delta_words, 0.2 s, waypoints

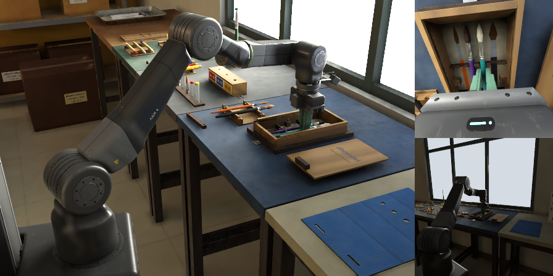R 279 597 1259, 0 100 1, 39 1 -92, 9. Base. Camera 617, -1 44 90, 100 2 0

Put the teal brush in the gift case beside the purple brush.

R right 0 ccw 1 open 6 B500501500
